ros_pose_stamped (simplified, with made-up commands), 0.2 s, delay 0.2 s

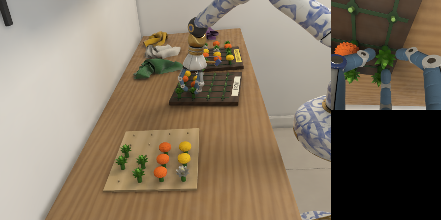R 557 -297 64, 15 1 -99, 43 90 8, 38, tips 0 -28 146, 23 13 146, -23 13 146. Base. Camera 469 1045 663, 14 -88 -45, -99 -10 -11
pose: {position: {x: 0.5571, y: -0.2975, z: 0.0639}, orientation: {x: 0.223, y: 0.972, z: 0.022, w: 0.070}}
gripper: {position: 0.0381}
thumb: {thumb_x: 0.0000, thumb_y: -0.0277, thumb_z: 0.1460}
index: {index_x: 0.0228, index_y: 0.0134, index_z: 0.1462}
middle: {middle_x: -0.0234, middle_y: 0.0134, middle_z: 0.1459}
base: {forward: 0.0000, left: 0.0000, turn_left: 0.000}

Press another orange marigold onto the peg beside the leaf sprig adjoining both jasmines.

pose: {position: {x: 0.5634, y: -0.2636, z: 0.0942}, orientation: {x: 0.223, y: 0.972, z: 0.022, w: 0.071}}
gripper: {position: 0.0412}
thumb: {thumb_x: 0.0000, thumb_y: -0.0287, thumb_z: 0.1461}
index: {index_x: 0.0245, index_y: 0.0142, index_z: 0.1462}
middle: {middle_x: -0.0249, middle_y: 0.0141, middle_z: 0.1459}
base: {forward: 0.0001, left: 0.0002, turn_left: 0.000}
